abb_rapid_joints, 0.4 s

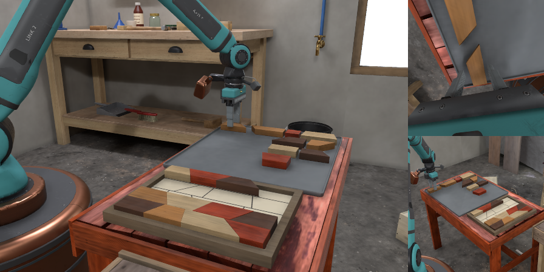R joints -47 27 104 0 49 -130, 579 548 597, 0 0 -100, -6 -100 0, 51. Camera 939 -603 926, -36 88 -30, 93 38 -1
MoveAbsJ [-46.6,26.8,104.3,0.1,48.8,-129.9], vmax, fine, tool0;
g_MoveTo 51.0;

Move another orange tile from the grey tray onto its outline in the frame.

MoveAbsJ [-46.6,27.1,104.5,0.1,48.3,-129.9], vmax, fine, tool0;
g_MoveTo 40.0;
